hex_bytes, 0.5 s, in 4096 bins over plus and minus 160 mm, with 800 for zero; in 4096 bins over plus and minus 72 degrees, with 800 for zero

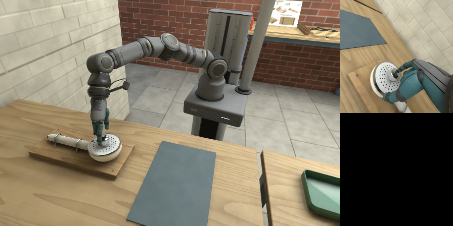R -198 430 475, 0 100 0, -3 0 -100, 40, tips 13 8 105, 13 83 104, 6 37 62. Base. Camera 518, 2 59 81, 100 -3 0

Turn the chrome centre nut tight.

82B7307FC8008008009DA80080080080C770805800800800800800800
